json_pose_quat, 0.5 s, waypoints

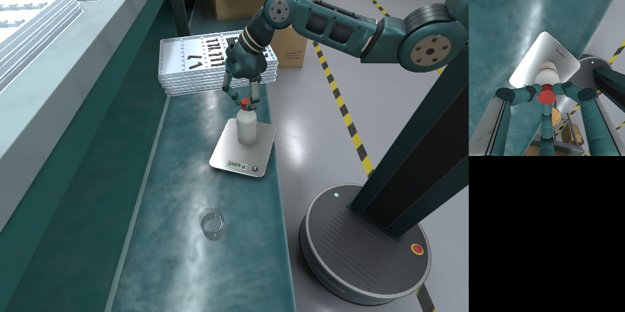R 308 -450 168, 1 0 -100, -61 79 -1, 22, tips 0 -18 151, 16 9 151, -19 11 151. Camera 691 -82 584, -42 -47 -77, -71 70 -4
{"arm": {"position": [0.308, -0.450, 0.168], "rotation": [0.002, -0.324, 0.946, -0.003], "gripper": 0.022, "thumb": [0.000, -0.018, 0.151], "index": [0.016, 0.009, 0.151], "middle": [-0.019, 0.011, 0.151]}}

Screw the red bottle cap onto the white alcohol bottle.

{"arm": {"position": [0.309, -0.448, 0.171], "rotation": [0.001, -0.332, 0.943, 0.002], "gripper": 0.028, "thumb": [0.000, -0.021, 0.152], "index": [0.019, 0.011, 0.152], "middle": [-0.022, 0.013, 0.152]}}
